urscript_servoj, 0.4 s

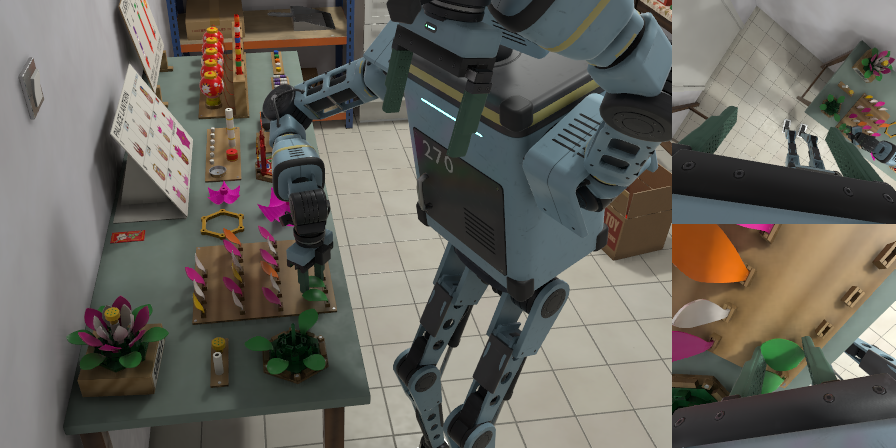R joints 60 51 -86 121 -128 79 -40, 301 -208 29, -1 1 -100, -92 -39 1, 44. L joints -17 147 68 59 121 -115 25, 445 318 712, 21 0 -98, 0 -100 0, 110. Torso joints 496. Base. Camera 898 867 1084, -42 -69 -59, -85 52 0
servoj([1.0404, 0.8822, -1.5043, 2.1095, -2.2368, 1.3726, -0.6978]) # right
rq_move(153) # right
servoj([-0.3005, 2.5663, 1.1793, 1.0274, 2.1184, -2.0044, 0.4339]) # left
rq_move(0) # left
set_torso([0.496])
set_base([0.000, 0.000, 0.0000])

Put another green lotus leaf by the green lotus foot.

servoj([1.0755, 0.8922, -1.4627, 2.1603, -2.1829, 1.4344, -0.6327]) # right
rq_move(175) # right
servoj([-0.2998, 2.5662, 1.1794, 1.0267, 2.1183, -2.0053, 0.4333]) # left
set_base([0.000, 0.000, 0.0001])
